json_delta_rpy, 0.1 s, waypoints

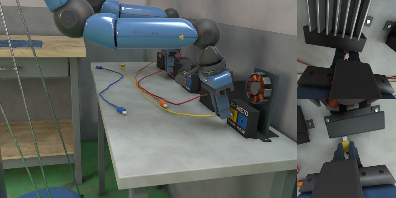R 606 -340 888, 35 0 -94, 0 -100 0, 16. L 622 181 886, 5 0 -100, 0 -100 0, 16. Base. Camera 221 -981 1162, 25 91 -33, 97 -24 4

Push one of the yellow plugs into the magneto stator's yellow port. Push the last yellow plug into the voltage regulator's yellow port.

{"right": {"position": {"x": 7.2, "y": 0.1, "z": 0.8}, "grip": 0.00}, "left": {"position": {"x": -5.5, "y": -0.2, "z": -1.5}, "rotation": {"roll": -0.1, "pitch": 0.8, "yaw": 0.0}, "grip": 0.32}, "base": {"forward": -0.1, "left": 0.0, "turn_left": 0.0}}
